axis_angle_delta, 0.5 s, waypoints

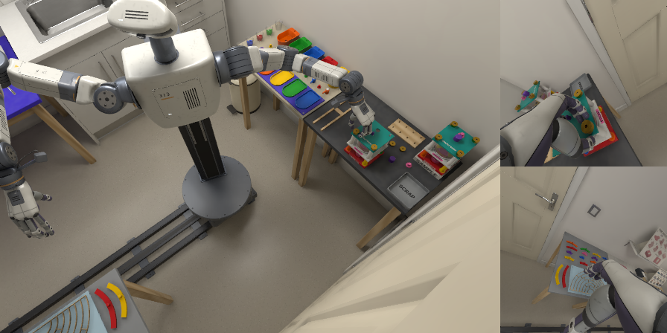R 390 -487 404, 0 0 -100, 100 0 0, 96, tips 15 -12 123, 21 106 124, 4 106 125, -13 107 122, -28 104 102. L 295 657 166, -1 -1 -100, -92 -39 1, 33, tips 15 -23 124, 24 -71 126, 6 -70 126, -10 -40 64, -22 -38 57. Base. Camera 891 60 1276, -46 9 -88, 30 95 -6

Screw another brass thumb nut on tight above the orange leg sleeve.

right position: 0.0 0.0 0.0
left position: -0.1 -0.2 0.0; rotation: 0.01 0.01 1.00 59.1; gripper: 3.0; thumb: 0.0 -0.3 0.0; index: 0.0 0.3 0.0; middle: 0.0 0.2 0.0; ring: 0.0 0.0 0.2; little: 0.0 0.0 0.2
base: 0.0 0.0 0.0
